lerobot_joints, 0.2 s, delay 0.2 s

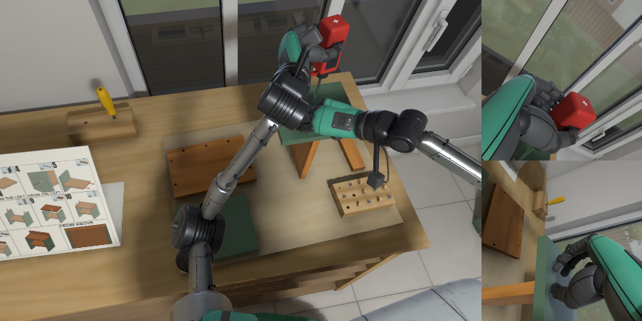R joints 89 34 -74 99 80 -43 -29, 554 59 248, 54 20 -82, 3 97 25, 16, tips 14 31 124, 24 62 125, 6 62 125, -10 40 66, -21 39 59. L joints 64 16 -23 109 19 -79 103, 615 71 446, 61 -75 -26, -77 -63 1, 38, tips 18 -20 125, 22 -72 126, 4 -73 125, -14 -74 122, -27 -69 109. Torso joints 276. Base. Camera 82 187 880, 50 4 -87, 10 -99 1
{"right_j1.pos": 89.2, "right_j2.pos": 33.6, "right_j3.pos": -74.5, "right_j4.pos": 98.8, "right_j5.pos": 80.4, "right_j6.pos": -43.1, "right_j7.pos": -29.1, "right_grip.pos": 16, "right_thumb_x.pos": 13.5, "right_thumb_y.pos": 31.2, "right_thumb_z.pos": 123.7, "right_index_x.pos": 23.8, "right_index_y.pos": 62.1, "right_index_z.pos": 125.0, "right_middle_x.pos": 6.2, "right_middle_y.pos": 62.0, "right_middle_z.pos": 125.3, "right_ring_x.pos": -9.6, "right_ring_y.pos": 40.3, "right_ring_z.pos": 66.3, "right_little_x.pos": -21.3, "right_little_y.pos": 38.8, "right_little_z.pos": 59.4, "left_j1.pos": 63.6, "left_j2.pos": 16.5, "left_j3.pos": -22.5, "left_j4.pos": 108.5, "left_j5.pos": 18.6, "left_j6.pos": -79.3, "left_j7.pos": 103.2, "left_grip.pos": 40, "left_thumb_x.pos": 17.8, "left_thumb_y.pos": -19.5, "left_thumb_z.pos": 124.6, "left_index_x.pos": 21.7, "left_index_y.pos": -72.2, "left_index_z.pos": 125.5, "left_middle_x.pos": 3.8, "left_middle_y.pos": -73.1, "left_middle_z.pos": 124.7, "left_ring_x.pos": -13.7, "left_ring_y.pos": -74.4, "left_ring_z.pos": 121.5, "left_little_x.pos": -27.0, "left_little_y.pos": -69.1, "left_little_z.pos": 108.9, "t1.pos": 276.3, "forward.pos": 0.0, "left.pos": 0.0, "turn_left.pos": 0.0}

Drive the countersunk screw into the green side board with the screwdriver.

{"right_j1.pos": 88.6, "right_j2.pos": 33.4, "right_j3.pos": -74.8, "right_j4.pos": 98.2, "right_j5.pos": 80.6, "right_j6.pos": -42.8, "right_j7.pos": -29.5, "right_grip.pos": 25, "right_thumb_x.pos": 22.5, "right_thumb_y.pos": 23.2, "right_thumb_z.pos": 125.7, "right_index_x.pos": 23.8, "right_index_y.pos": 62.1, "right_index_z.pos": 125.1, "right_middle_x.pos": 6.4, "right_middle_y.pos": 62.5, "right_middle_z.pos": 125.9, "right_ring_x.pos": -9.6, "right_ring_y.pos": 40.3, "right_ring_z.pos": 66.4, "right_little_x.pos": -21.1, "right_little_y.pos": 38.9, "right_little_z.pos": 59.3, "left_j1.pos": 63.7, "left_j2.pos": 16.4, "left_j3.pos": -22.5, "left_j4.pos": 108.3, "left_j5.pos": 18.7, "left_j6.pos": -79.2, "left_j7.pos": 103.2, "left_grip.pos": 24, "left_thumb_x.pos": 19.1, "left_thumb_y.pos": -35.5, "left_thumb_z.pos": 121.6, "left_index_x.pos": 21.4, "left_index_y.pos": -63.6, "left_index_z.pos": 123.4, "left_middle_x.pos": 3.9, "left_middle_y.pos": -69.1, "left_middle_z.pos": 123.5, "left_ring_x.pos": -13.2, "left_ring_y.pos": -72.4, "left_ring_z.pos": 121.7, "left_little_x.pos": -27.1, "left_little_y.pos": -68.9, "left_little_z.pos": 108.9, "t1.pos": 276.1, "forward.pos": -0.1, "left.pos": 0.1, "turn_left.pos": 0.0}
